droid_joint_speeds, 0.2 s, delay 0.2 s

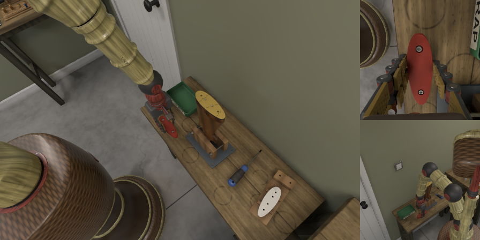R joints 16 30 36 99 0 15 -90, 501 -132 66, 0 0 -100, 96 -27 0, 40. Torso joints 263. Base. Camera 267 -521 813, 32 40 -86, 62 -78 -13

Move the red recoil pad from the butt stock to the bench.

[0.01, 0.13, 0.03, -0.09, 0.00, -0.07, -0.01, 0.75, 0.000, 0.000, 0.000, 0.00]
